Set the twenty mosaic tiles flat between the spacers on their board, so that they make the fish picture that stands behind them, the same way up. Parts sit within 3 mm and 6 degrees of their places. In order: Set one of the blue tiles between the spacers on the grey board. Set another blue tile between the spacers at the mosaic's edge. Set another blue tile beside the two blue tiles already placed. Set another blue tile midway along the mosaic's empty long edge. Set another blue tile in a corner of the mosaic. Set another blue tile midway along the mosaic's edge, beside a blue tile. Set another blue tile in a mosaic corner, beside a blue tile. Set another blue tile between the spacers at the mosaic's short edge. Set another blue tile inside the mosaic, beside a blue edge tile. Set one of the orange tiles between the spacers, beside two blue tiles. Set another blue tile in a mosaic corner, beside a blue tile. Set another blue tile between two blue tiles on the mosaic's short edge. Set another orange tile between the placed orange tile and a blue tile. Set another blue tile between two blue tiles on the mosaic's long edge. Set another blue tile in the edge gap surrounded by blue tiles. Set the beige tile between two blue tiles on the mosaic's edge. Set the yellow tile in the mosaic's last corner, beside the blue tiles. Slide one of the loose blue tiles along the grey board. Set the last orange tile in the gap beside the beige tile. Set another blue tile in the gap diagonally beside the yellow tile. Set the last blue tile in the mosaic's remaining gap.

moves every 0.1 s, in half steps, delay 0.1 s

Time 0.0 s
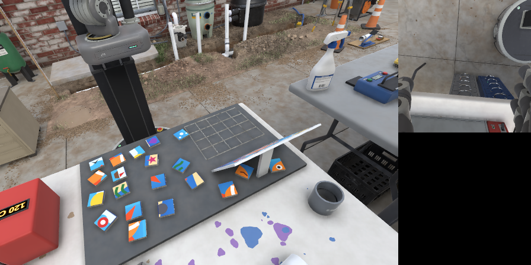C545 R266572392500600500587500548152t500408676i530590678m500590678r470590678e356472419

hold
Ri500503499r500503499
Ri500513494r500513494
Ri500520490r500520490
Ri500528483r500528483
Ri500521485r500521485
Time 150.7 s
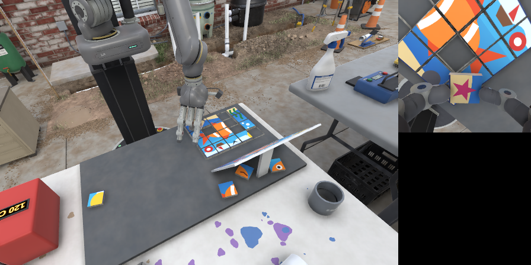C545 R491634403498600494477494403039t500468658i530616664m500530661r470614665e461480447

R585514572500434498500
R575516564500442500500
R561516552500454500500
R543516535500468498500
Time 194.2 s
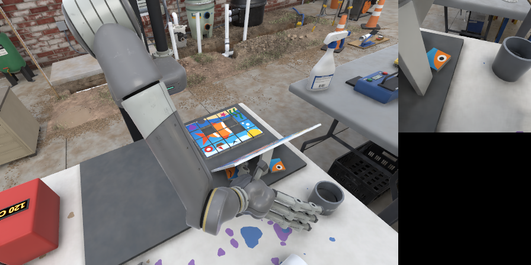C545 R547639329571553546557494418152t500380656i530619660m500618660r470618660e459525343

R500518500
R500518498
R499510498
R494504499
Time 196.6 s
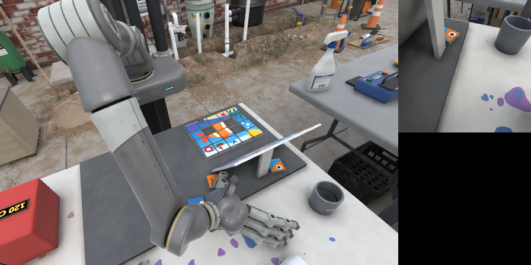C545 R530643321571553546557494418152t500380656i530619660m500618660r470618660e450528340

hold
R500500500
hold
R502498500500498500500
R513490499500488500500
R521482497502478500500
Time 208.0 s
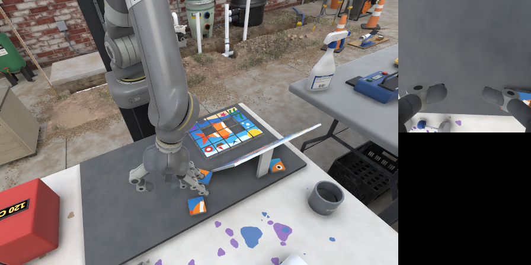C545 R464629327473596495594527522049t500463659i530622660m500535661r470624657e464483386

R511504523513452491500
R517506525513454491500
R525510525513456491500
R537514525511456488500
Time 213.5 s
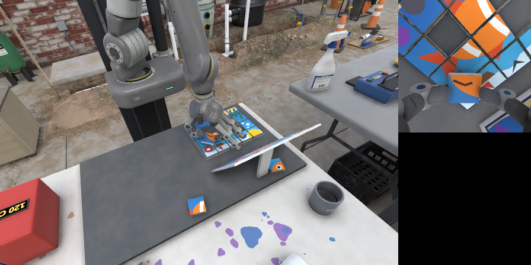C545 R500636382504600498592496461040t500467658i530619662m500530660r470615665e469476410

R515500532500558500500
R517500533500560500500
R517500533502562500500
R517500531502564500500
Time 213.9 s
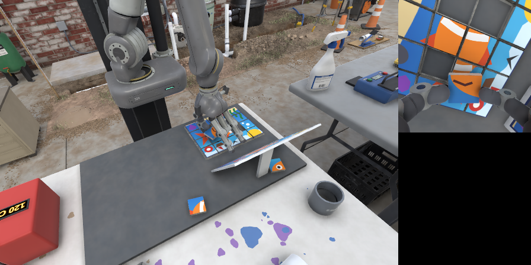C545 R504636391503600496561496421040t500467658i530619662m500530660r470615665e474477422

R519500531500564500500
R519500531500564500500
R520502529500564500500
R522502528500566500500
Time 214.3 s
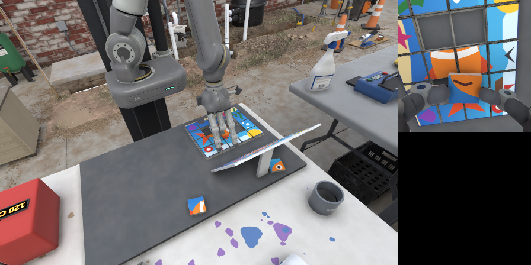C545 R507636397501600496521496402040t500467658i530619662m500530660r470615665e477478429

R524502528500566500500
R522504528500564500500e520518554
R524506527500564498500
R526506527500564498500
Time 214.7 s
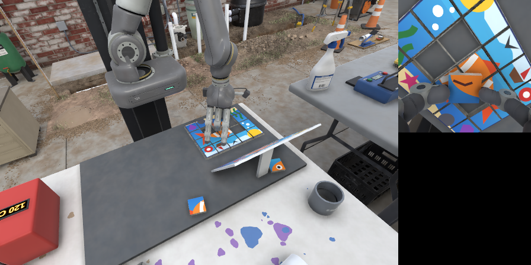C545 R512637403499600496470496405040t500467658i530619662m500530660r470615665e481481441

R526506527500562500500
R525506525500560500500
R523508522500554500500
R522508520500546498500
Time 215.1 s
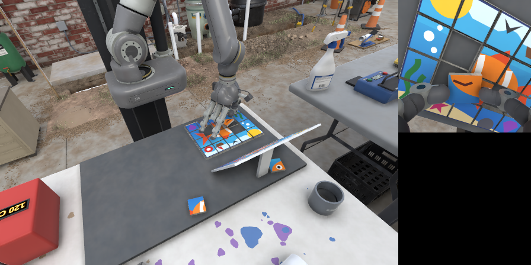C545 R519639410497600497425496434040t500467658i530619662m500530660r470615665e486488454

R517506516500536498500
R512504511500526500500
R507502506500514500500
hold
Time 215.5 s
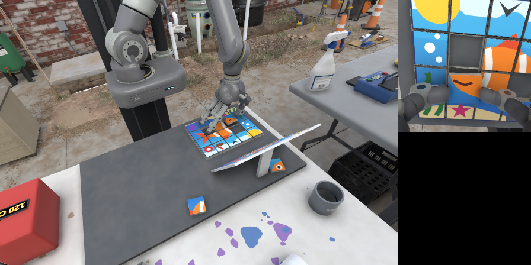C545 R522640413497600498411496454040t500467658i530619662m500530660r470615665e488490458

hold
hold
R500506502
R498512501500500502500
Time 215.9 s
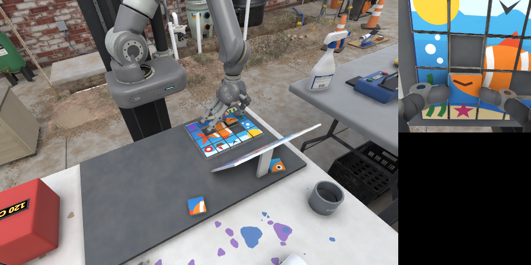C545 R523640413497600498410497456040t500467658i530619662m500530660r470615665e488491459

R498514500
R500510498
R500504498
hold
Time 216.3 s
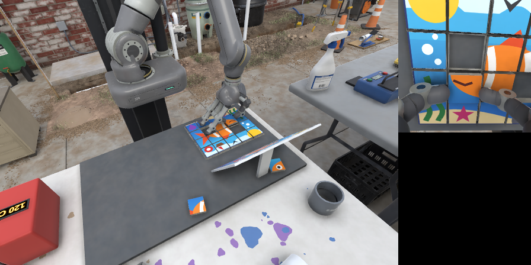C545 R522643413496600498410496456040t500467658i530619662m500530660r470615665e490493459

hold
Rt500501500m500499500
Rt500499500m500499500
Rt500498500m500502500
hold
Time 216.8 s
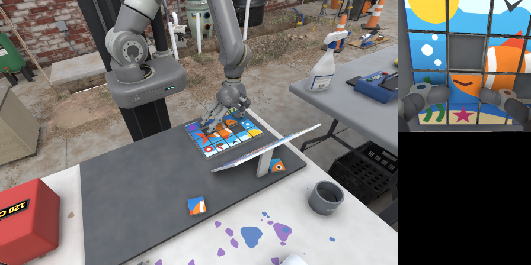C545 R522643413496600498410496456040t500467658i530619662m500530660r470615665e490493459

Ri500503498r500504497
Ri500504496r500507495
Ri500505496r500507494
Ri500505496r500505495
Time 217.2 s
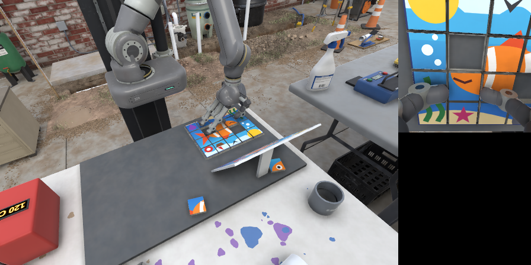C545 R522643413496600498410496456043t500466658i530620662m500532660r470619662e490493459

Rr500503497
hold
Rr500502499
R500492500i500501499
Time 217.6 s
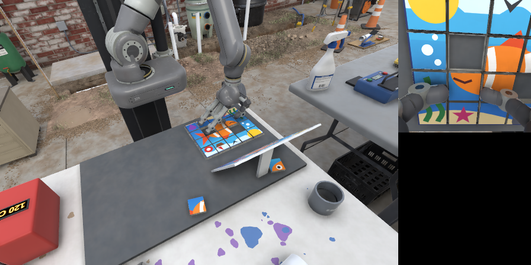C545 R522643413496600498410496456043t500466658i530624658m500532660r470624657e490493459

R500476500
R502470492502500500500
R506476477503500503500
R508482465505500505500
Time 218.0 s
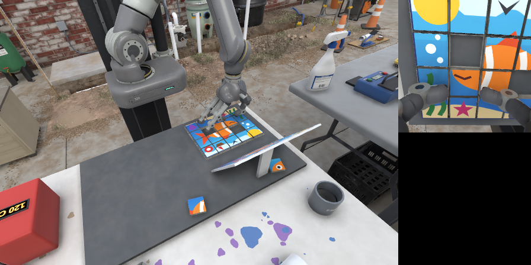C545 R522639413496600499410496456043t500466658i530625657m500532660r470625657e487490458

R509486463507498506500
R507490473
R503494488502500500500
R500498498
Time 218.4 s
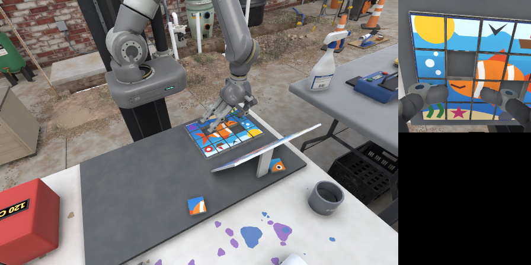C545 R524636405493600502411495455043t500466658i530625657m500532660r470625657e490490453

hold
hold
Rt500496502m500504502
Rt500477511i500498501m500523511r500498501
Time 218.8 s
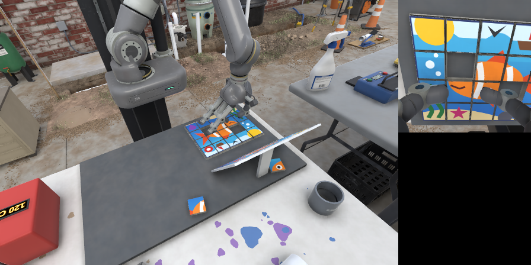C545 R524635405493600503411495455043t500466658i530625657m500532660r470625657e490490453

Rt500447511i500497501m500555511r500497501
Rt500431500i500495502m500566502r500496501
Rt500436487m500557490r500496501
Rt500459485i500498501m500532489r500498501
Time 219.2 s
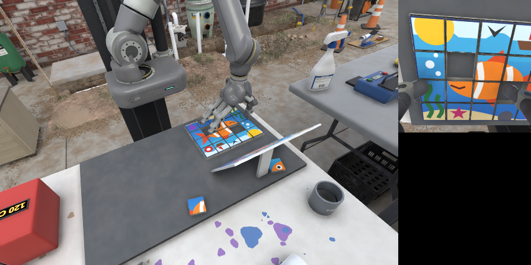C545 R524635405493600503411495455137t500422671i530621659m500582673r470621659e490490453

Rm500515493
Rt500492495m500509496
Rm500506497
R500494490502500499500
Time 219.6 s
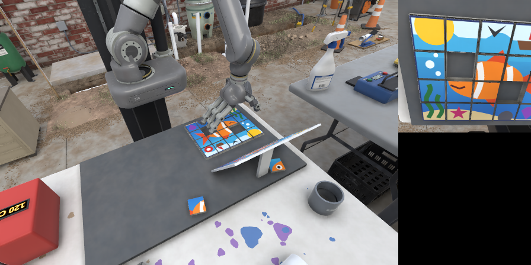C545 R524635405493600503411495455152t500381656i530619660m500617661r470619660e490490453

R499482471507502498500
R498468448511504497500
R499458430514506495500
R500448414517506496500
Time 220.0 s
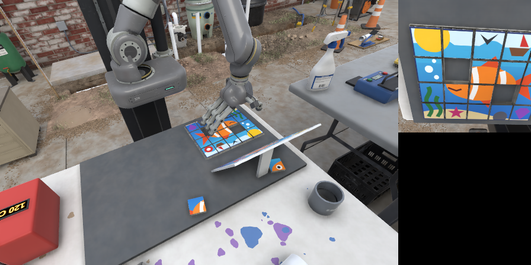C545 R524632399495600507410499456152t500380656i530619660m500618660r470619660e490488447

R499438401519506496500e504494423
R501434395519506496500
R502432398521506497500
R503432394521506497500
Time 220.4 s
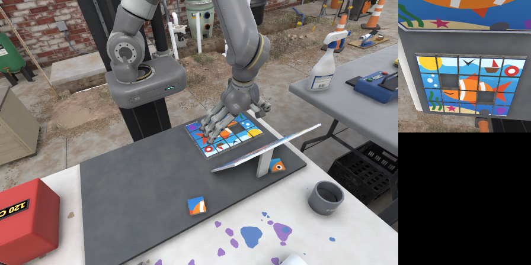C545 R525618378499598521408507461152t500380656i530619660m500618660r470619660e490486430

R506434392521506497500
R508440393521506499500
R510448391522506501500
R513466394522504503500
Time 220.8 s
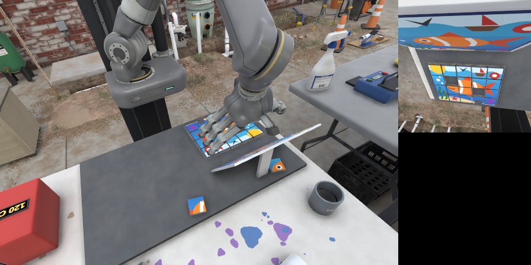C545 R526603355502593536407515467152t500380656i530619660m500618660r470619660e492490410

R516490399521502505500
R519514414522498510500
R518536432519494513500
R517550447519492515500
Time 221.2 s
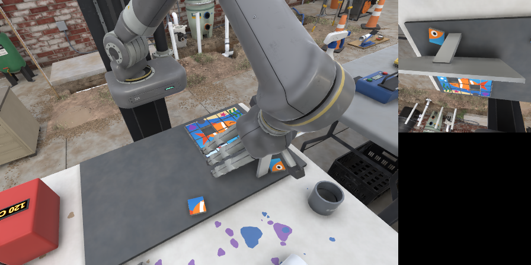C545 R529599333497586551406515470152t500380656i530619660m500618660r470619660e497506385

R514562466517488516500
R512572484514484518500e502602433
R511574497514480518500e494606439
R508578510512478519500e507608463
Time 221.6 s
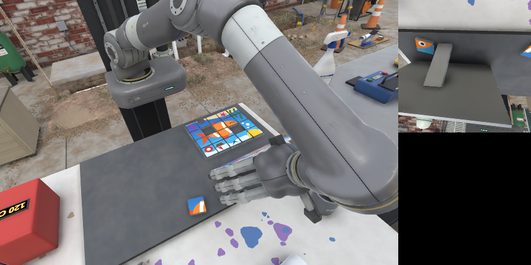C545 R531612325481578560407506463152t500380656i530619660m500618660r470619660e499530366

R505590538509472523500
R505588563505468520500
R501570570503472515500
R497548565500478510500
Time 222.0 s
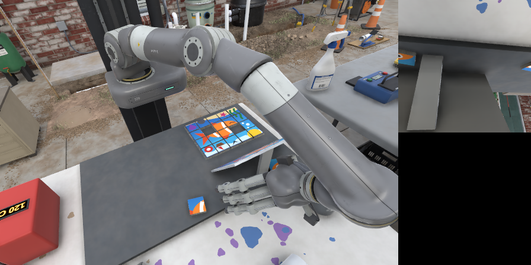C545 R532630332456568559417495444152t500380656i530619660m500618660r470619660e504550364

R497532555496484507500
R499518539497490503500
R500506516
R500502502500498500500
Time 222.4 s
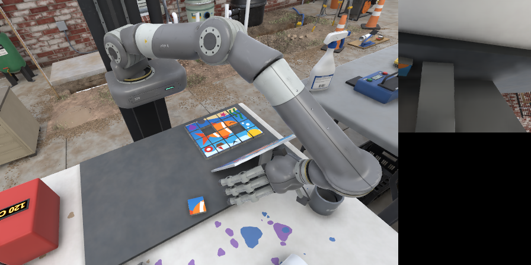C545 R531638345445565552426490434152t500380656i530619660m500618660r470619660e511547374

hold
hold
R500508500
R500516500
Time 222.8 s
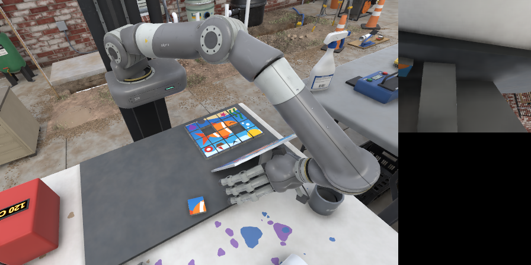C545 R531639345445565551426490433152t500380656i530619660m500618660r470619660e512548374

R500516500
R500510500
R501504496
R500500492
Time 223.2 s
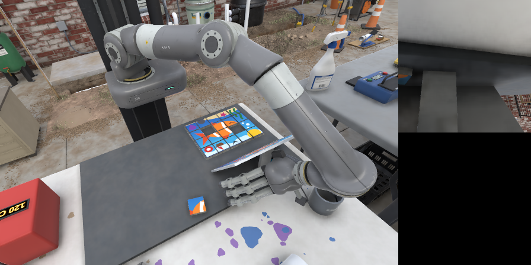C545 R531642345444565551426490433152t500380656i530619660m500618660r470619660e512550374

R500500490
R498500491
R497500489
R498500483
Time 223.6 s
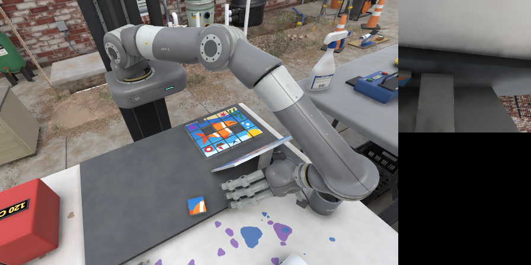C545 R531642343445565552426490433152t500380656i530619660m500618660r470619660e511552372

R497500479
R497500479
R496500481
R496500481
